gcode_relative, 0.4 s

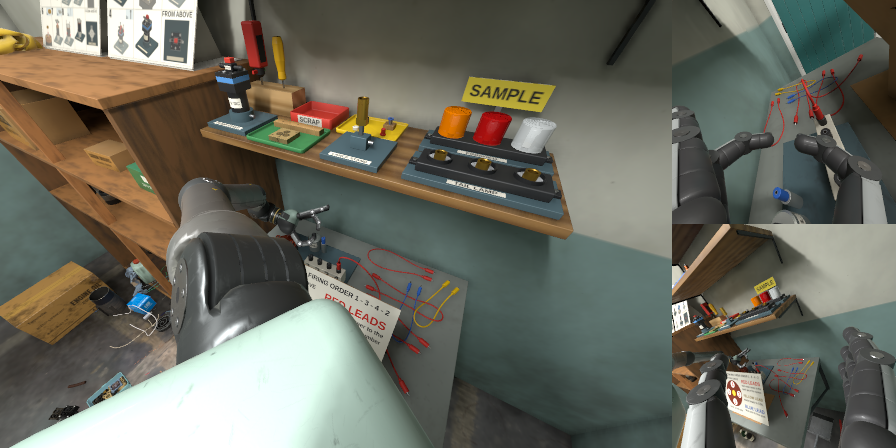R 407 -220 576, 51 86 -7, 80 -50 -34, 126, tips 0 -75 145, 23 74 147, 0 74 147, -23 74 147. L 325 632 198, 66 -70 -27, -70 -43 -57, 21, tips 0 20 129, 23 -100 132, 0 -18 131, -23 -103 129. Base. Head 61 43. Camera 91 74 811, 35 64 -68, 88 -48 0

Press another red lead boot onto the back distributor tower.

T2 G91 G1 X50.0 Y-35.1 Z23.3 A10.1 B-16.1 C-10.2 S20.7
T2 M100 (thumb) 0.0 1.4 0.0
T2 M100 (middle) 0.0 -1.6 0.0
